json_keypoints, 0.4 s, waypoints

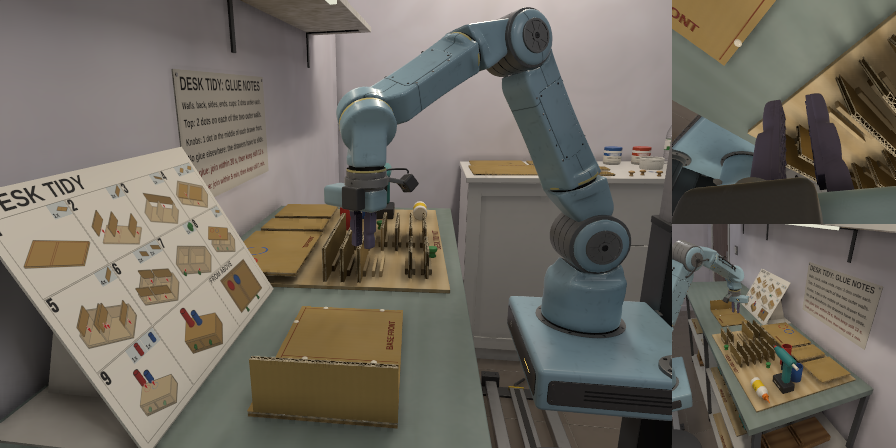R 473 232 973, 0 0 -100, 85 -53 0, 15. Base. Camera 381 976 1205, 18 -95 -26, -98 -18 -3
{"arm": {"points": [472.9, 231.7, 1092.5, 458.5, 241.4, 972.5, 488.1, 222.8, 972.6]}, "base": [0.0, 0.0, 0.000]}

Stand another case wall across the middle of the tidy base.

{"arm": {"points": [488.4, 91.3, 1089.3, 471.0, 93.1, 969.3, 505.7, 88.9, 969.3]}, "base": [0.0, 0.3, 0.000]}
